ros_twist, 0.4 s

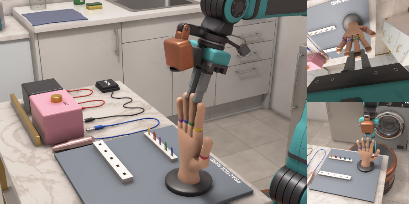R 513 117 264, 32 3 -95, -9 100 0, 18. Camera 965 978 674, -34 -85 -40, -93 38 -1

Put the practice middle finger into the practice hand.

twist: {linear: {x: -0.001, y: 0.000, z: 0.000}, angular: {x: 0.00, y: -0.01, z: 0.00}}
gripper: {position: 0.033}
